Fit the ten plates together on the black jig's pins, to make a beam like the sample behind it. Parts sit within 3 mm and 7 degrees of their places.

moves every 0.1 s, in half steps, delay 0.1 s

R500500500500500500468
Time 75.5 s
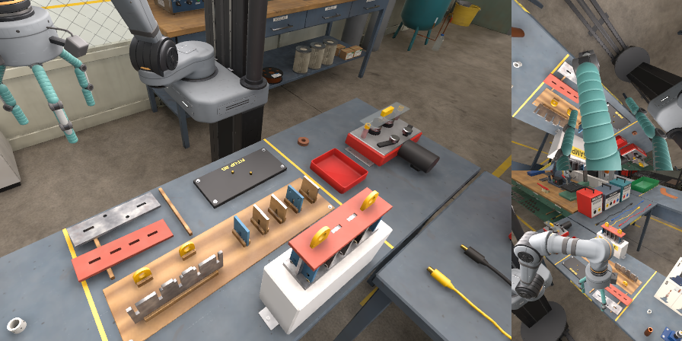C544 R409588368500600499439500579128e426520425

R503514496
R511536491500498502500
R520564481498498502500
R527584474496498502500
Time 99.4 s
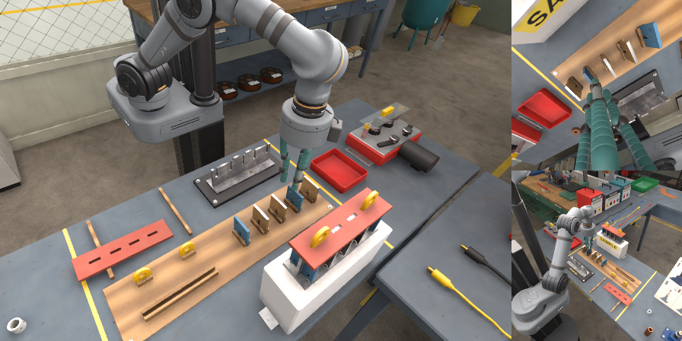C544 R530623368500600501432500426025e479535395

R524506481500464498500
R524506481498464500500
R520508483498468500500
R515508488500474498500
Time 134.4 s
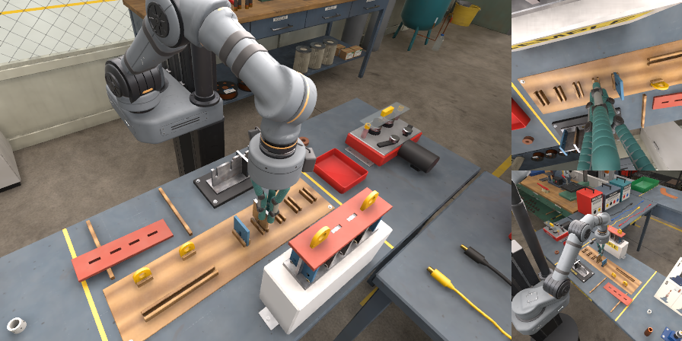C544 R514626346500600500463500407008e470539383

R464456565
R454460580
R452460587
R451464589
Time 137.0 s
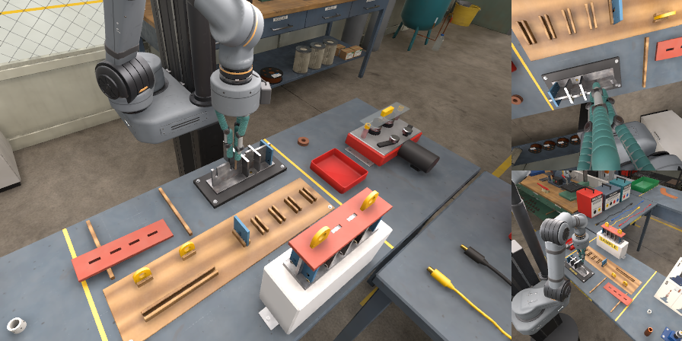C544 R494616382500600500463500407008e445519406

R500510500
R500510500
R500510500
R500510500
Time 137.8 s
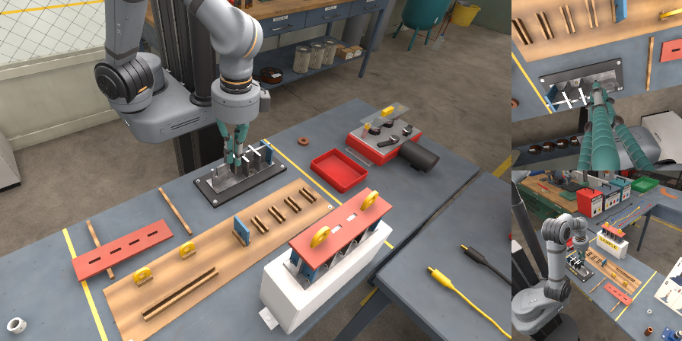C544 R494621382500600500463500407008e447520404

R500510500
R500510500
R500510500
R500510500
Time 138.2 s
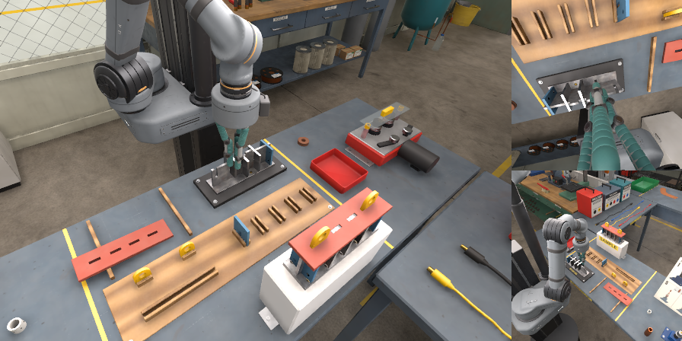C544 R494624382500600500463500407008e448521404

R498510500
R500510500
R500510500
R500510500
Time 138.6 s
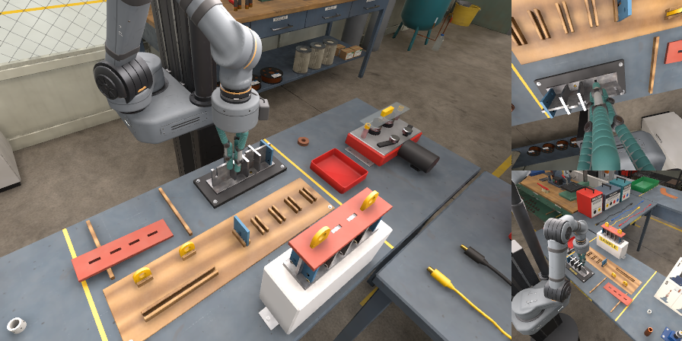C544 R494626382500600500463500407008e449521403

R500510500
R500510502
R500510502
R500508500
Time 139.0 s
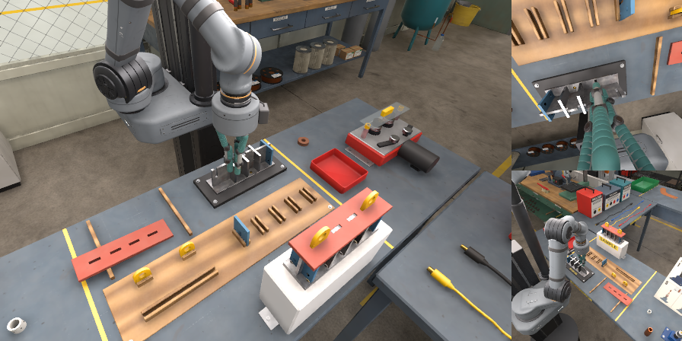C544 R494629382500600500463500407008e450522403

hold
hold
R500500500
hold
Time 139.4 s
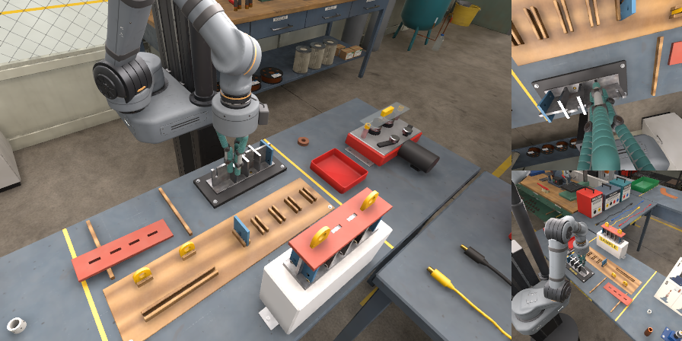C544 R494629382500600500463500407008e450522403

hold
R500500500
R500500500500500500510
R500500500500500500508
hold
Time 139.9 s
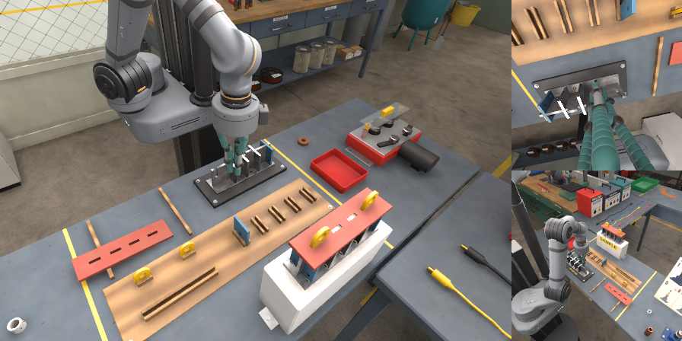C544 R494629382500600500463500407010e450522403

hold
R500498500
R500486500
R500470498
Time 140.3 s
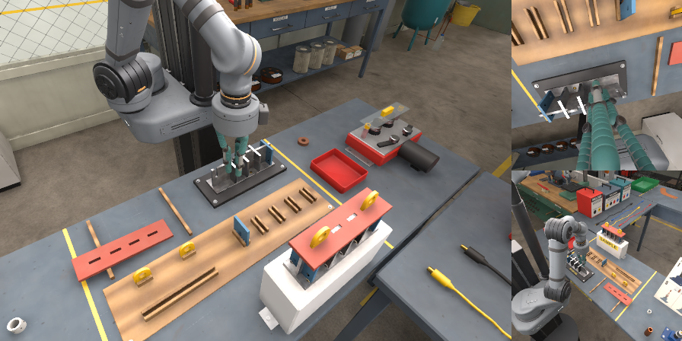C544 R494628382500600500463500407016e450522403

R501458492
R505456477500500500510
R512476450
R517498423
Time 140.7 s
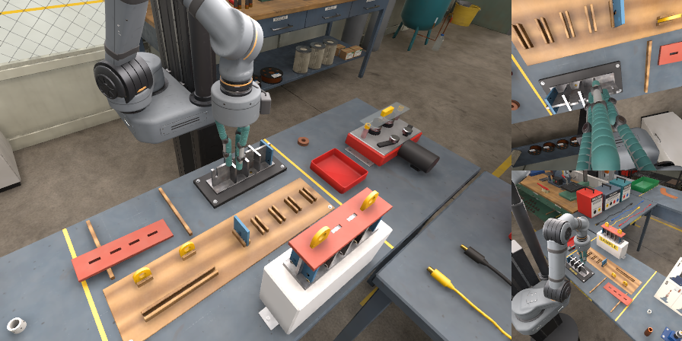C544 R495620379501600500463500407018e447521404

R518510403
R521512397
R523512392
R521514397
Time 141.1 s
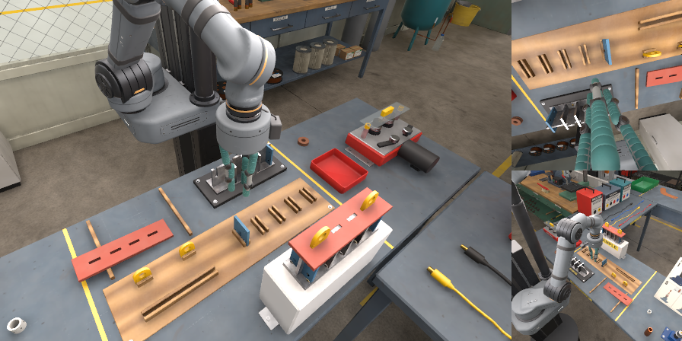C544 R499621358500600501463501407026e454527393

R519514407
R515512428
R510510452
R507508473
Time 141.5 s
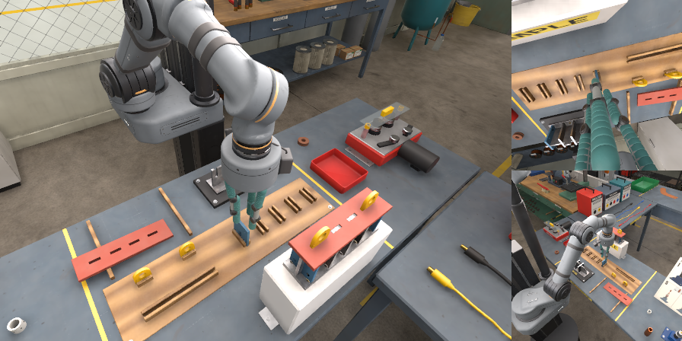C544 R503624339500600501463501407026e462536380

hold
R502500498
hold
hold
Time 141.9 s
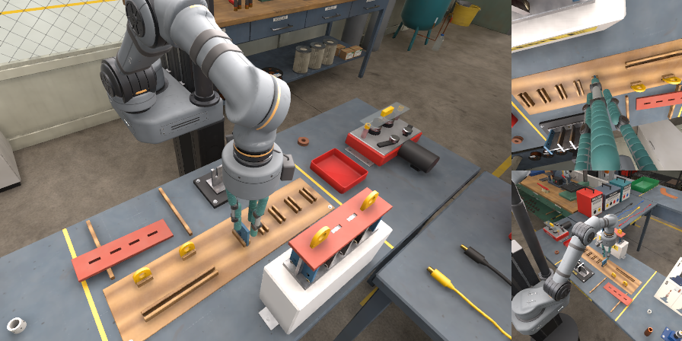C544 R504625337500600500463500407026e463538378

hold
R500510500
R500522502
R500530502
R498532500
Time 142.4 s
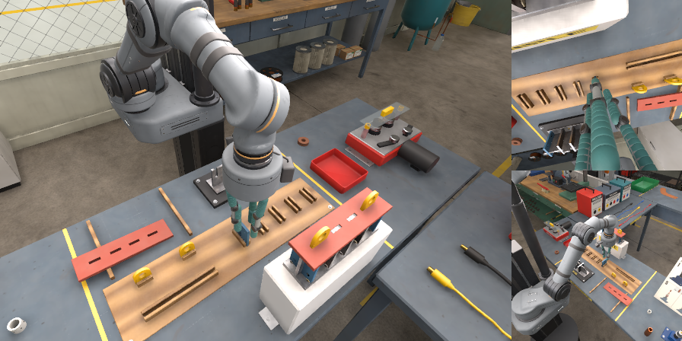C544 R504627338500600500463500407026e463539378

R500524500
R500514500
R500506500
hold
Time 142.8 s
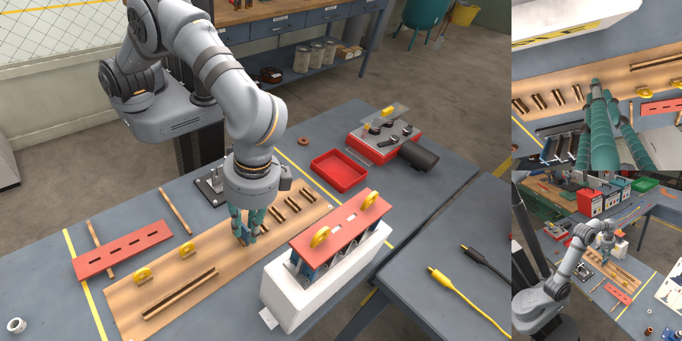C544 R504632337500600500463500407026e464540377

hold
R500500500500500500474
hold
hold
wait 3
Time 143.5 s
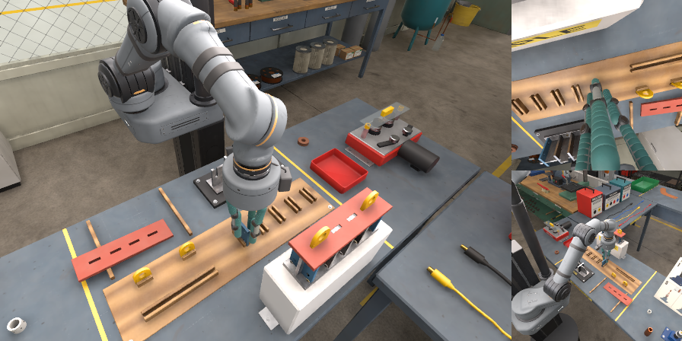C544 R504633338500600500463500407018e464540377

hold
hold
hold
hold
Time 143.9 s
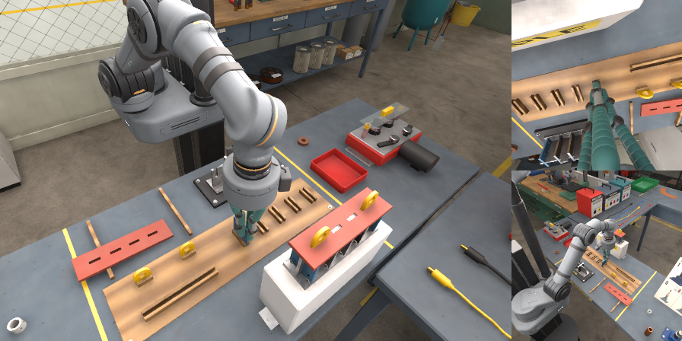C544 R504633338500600500463500407008e464540377

hold
hold
R500482500
R500464500
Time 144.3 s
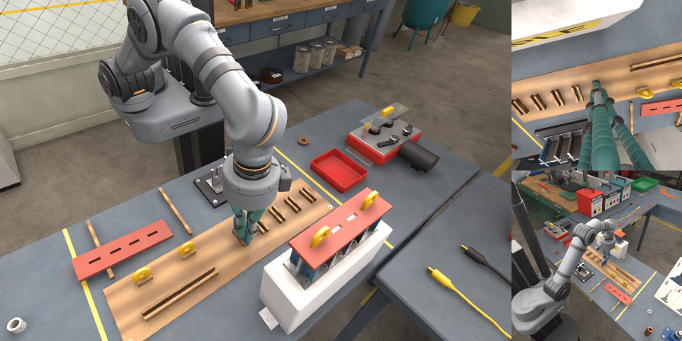C544 R504633338500600500463500407008e464540377

R497448506
R492442517
R481446543
R468456568
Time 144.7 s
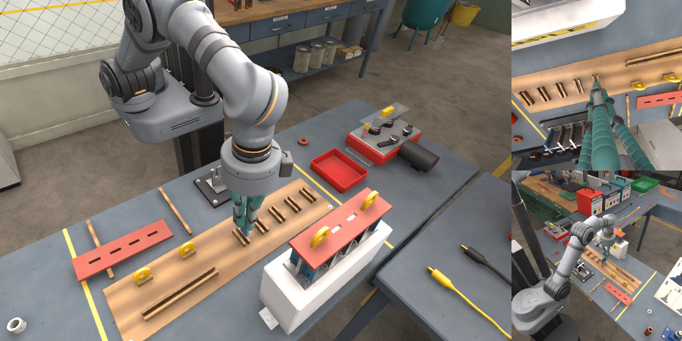C544 R503622339500600500463500407008e461536380

R460460584
R457460590
R457462592
R457468592
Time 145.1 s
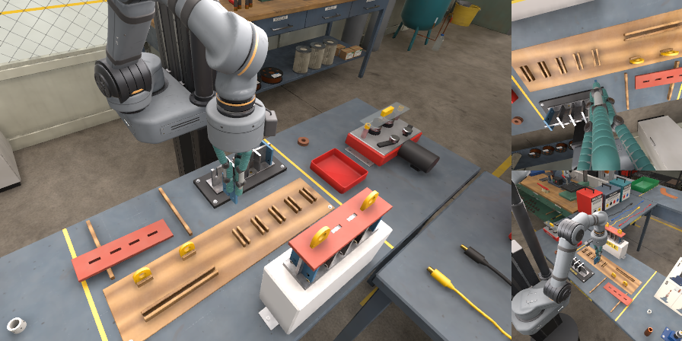C544 R495613356501600499463499407008e450525393

R462484579
R470502562
R481512539
R490514519
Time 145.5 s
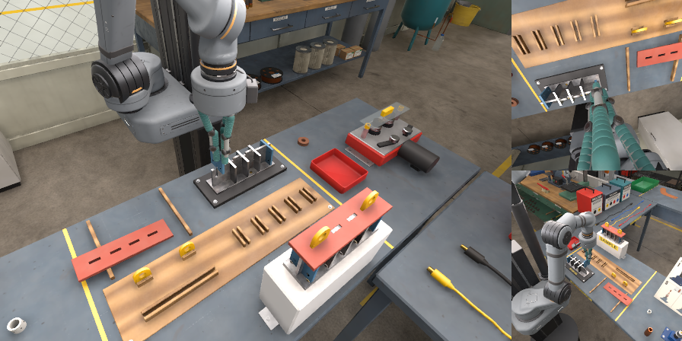C544 R487609373501600499463499407008e439519404

hold
hold
R500500500
hold
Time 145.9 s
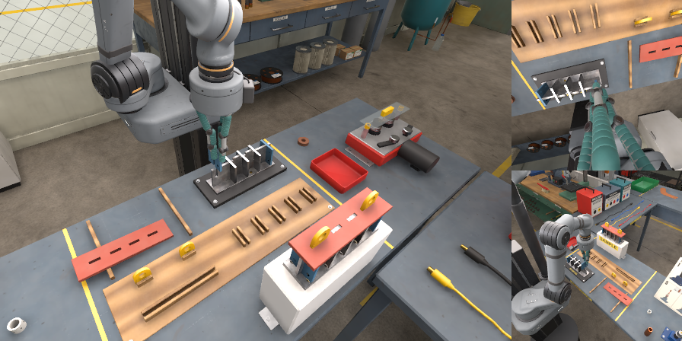C544 R486611376500600500463500407008e438518405

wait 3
R500502500
R502506500
R502510500
R500510500
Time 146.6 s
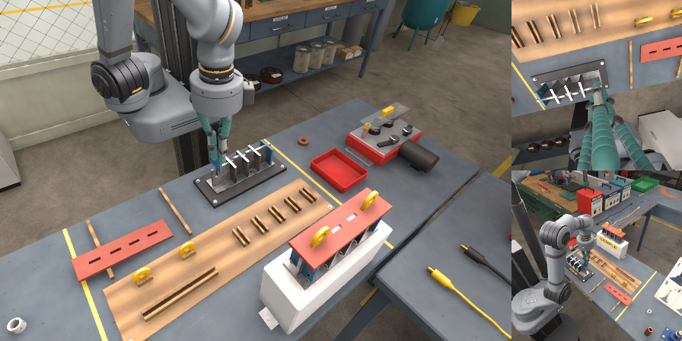C544 R486612375500600500463500407008e438518405

R498510500
R498510502
R500510500
R500510500
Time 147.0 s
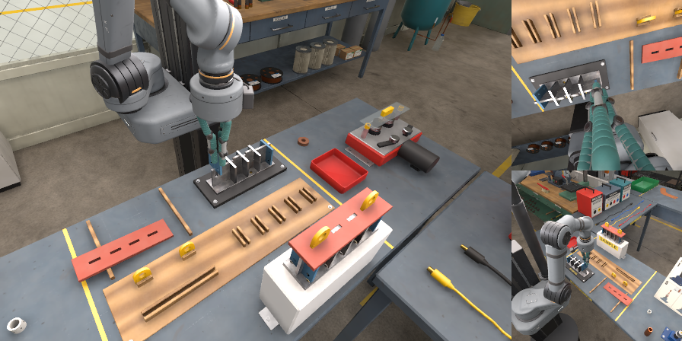C544 R486615376500600500463500407008e439519404

R500510500
R500510500
R500510500
R500512500
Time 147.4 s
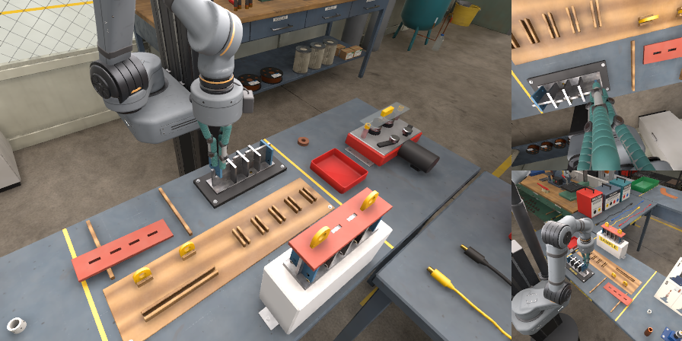C544 R486617375500600500463500407008e440519404

R500512500
R500510502
R500510500
R500510500
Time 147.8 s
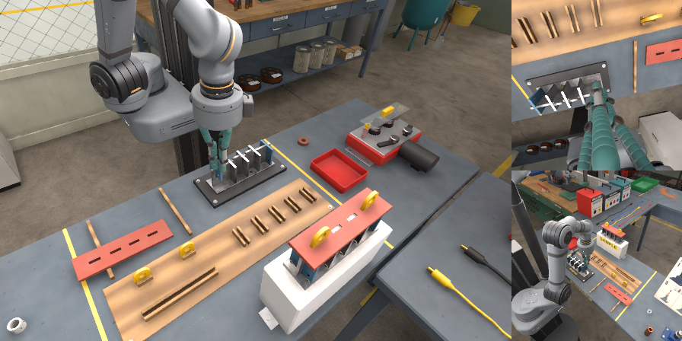C544 R486620376500600500463500407008e440519403

R500510500
R500510500
R500510500
R500510500
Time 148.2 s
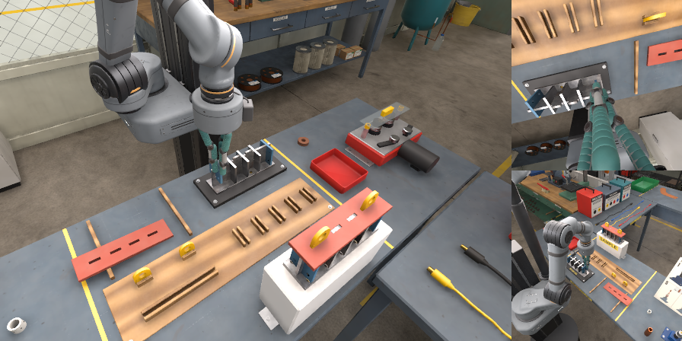C544 R486623375500600500463500407008e442520402

R500510500
R498510500
R500510500
R500510500
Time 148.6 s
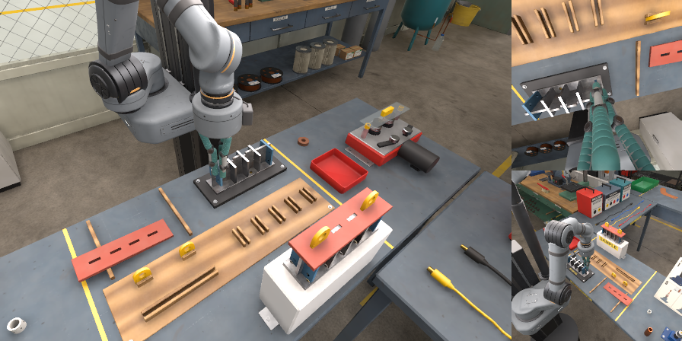C544 R486625375500600500463500407008e442520402

R500510500
R500510500
R500510500
R500512500
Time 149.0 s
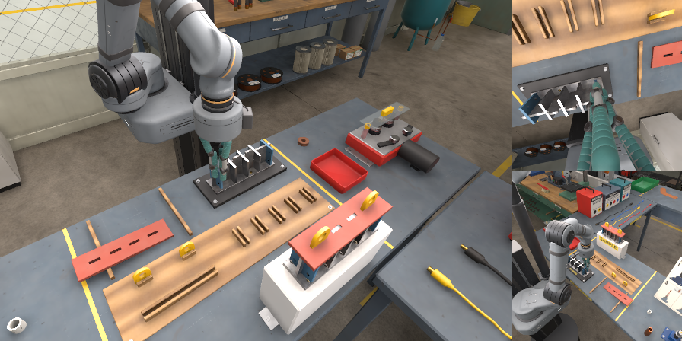C544 R486627375500600500463500407008e443521401

R498512502
hold
hold
R500500500
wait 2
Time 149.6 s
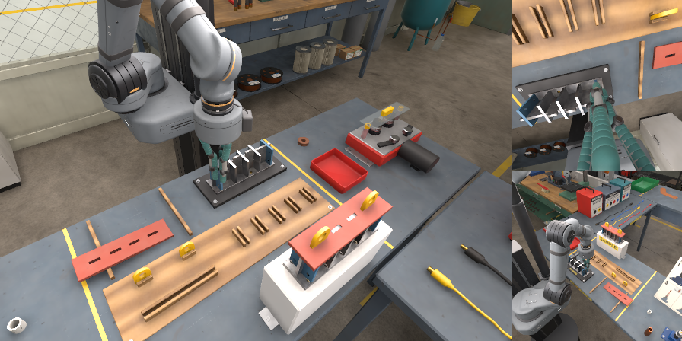C544 R486629375500600500463500407008e444521401

hold
hold
R500500500500500500510
R500500500500500500508
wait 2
R500494500
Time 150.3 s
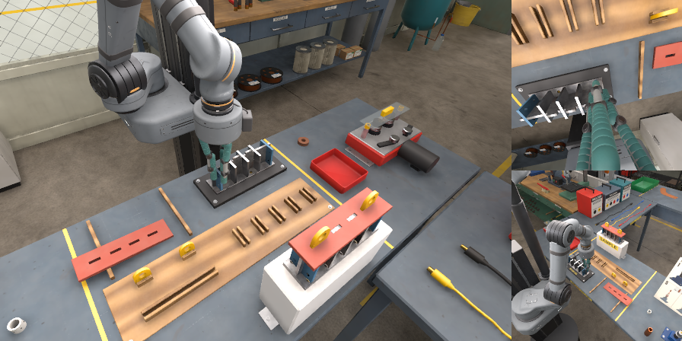C544 R486629375500600500463500407016e444521401

R500480500
R496468497500498500500
R489460489500492502500
R477464477500482502540
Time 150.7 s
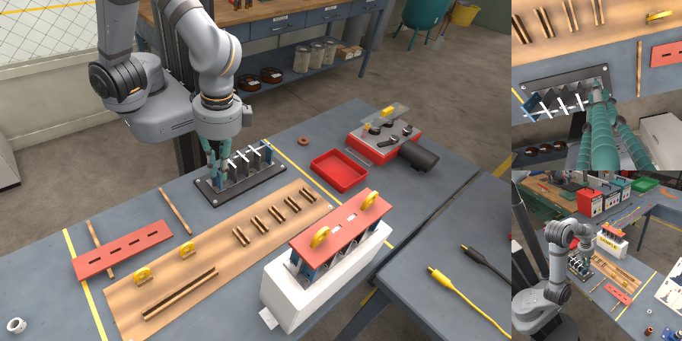C544 R485624375500600500464500407016e441520402

R459480459500472502540
R445496444500466502540
R440504439500464504540
R440510441499464504540
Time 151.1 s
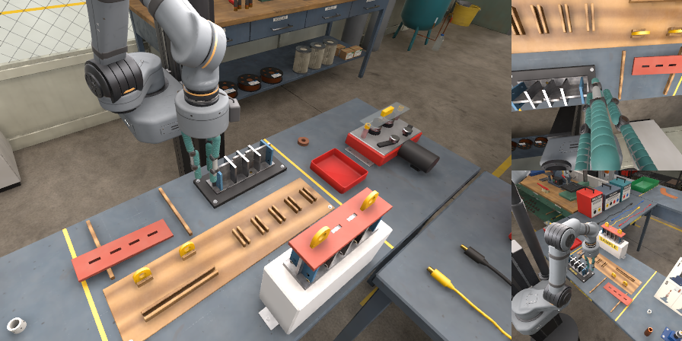C544 R475620365499600500485500401035e435520398

R440518443499464504540
R440524443498464502540
R440526441498464502539
R442526443498464502500
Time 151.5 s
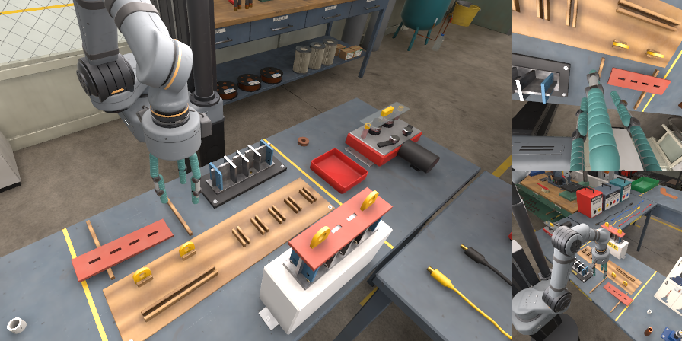C544 R462624352496600499513499401071e431523392

R442526443499462504500
R442526443499462504500
R442526443498464502500
R445526444498466502500
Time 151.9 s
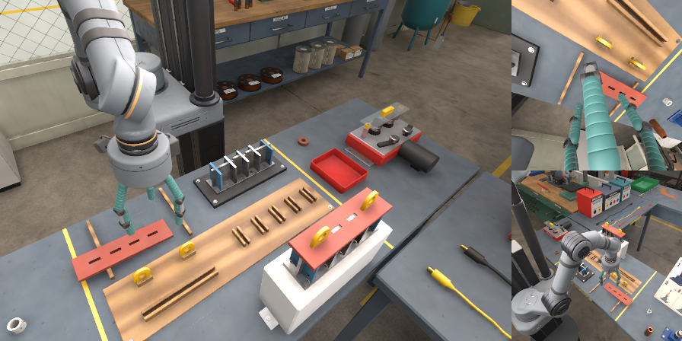C544 R451629341495600497537500407096e428525386

R452526452498468502500
R463524462498474502500
R477518479498484502500
R491510489
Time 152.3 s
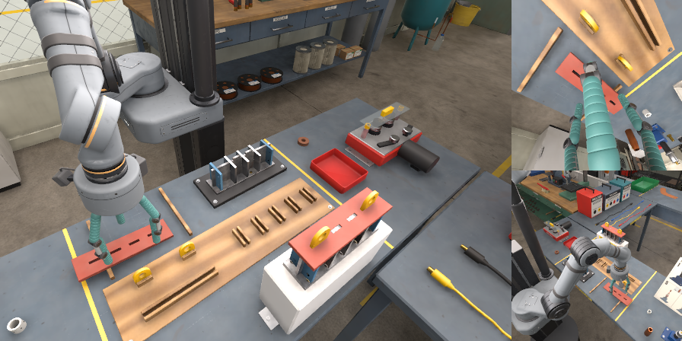C544 R440636330494600496559500419096e423530378

R498504496498498500500
hold
hold
hold
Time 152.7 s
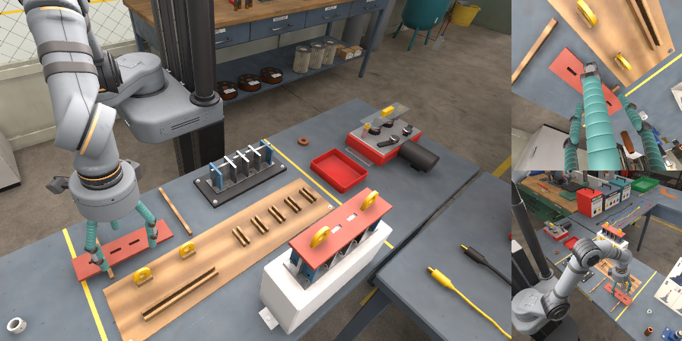C544 R439636329494600495560500420096e423530378

hold
R500514500500498502500
R498528500
R500528500
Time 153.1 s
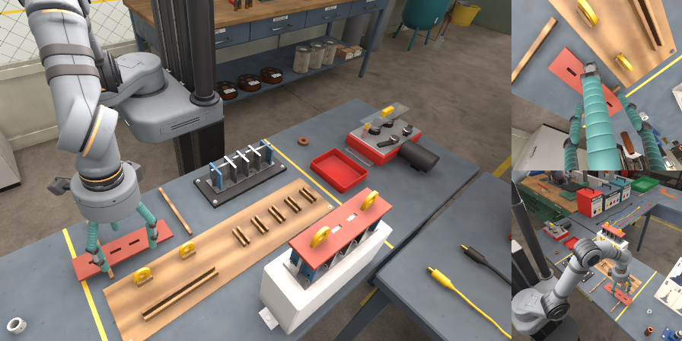C544 R439639329493600495561500421096e424531377

R498520500
hold
hold
hold
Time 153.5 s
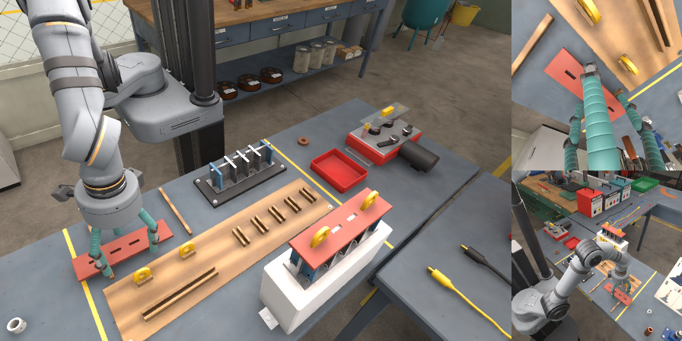C544 R439642329493600495561500421096e424532375

R500500500500498500469
hold
R500500500500500500500
hold
hold
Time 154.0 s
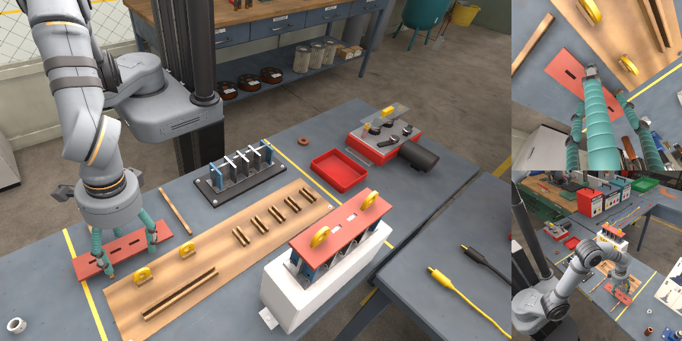C544 R439642329493600495562500421080e424532376

hold
hold
hold
hold
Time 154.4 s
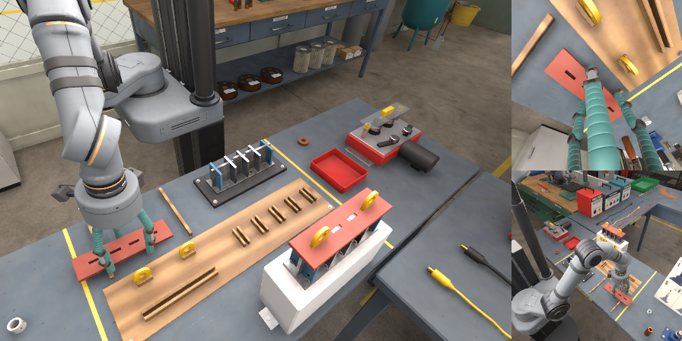C544 R439642329493600495562500421079e424532376

hold
R502484502
R509468507
R531452522
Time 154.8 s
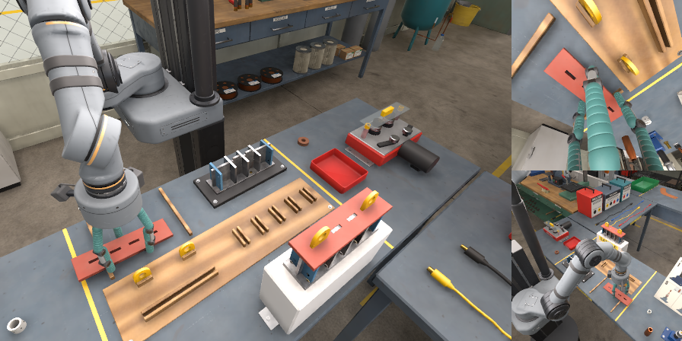C544 R439641330493600495561500421079e424532376

R551440540502500498500
R567438552
R574442557
R576444559502500498500
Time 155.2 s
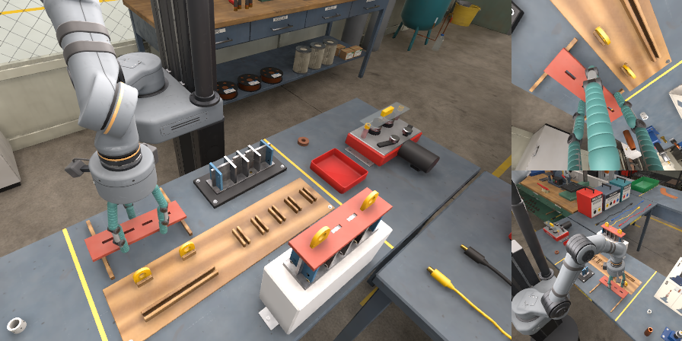C544 R449630337494600495562500421079e426526384

R576446559504500498500
R576452561504500498500
R580462562
R585478564502500498500
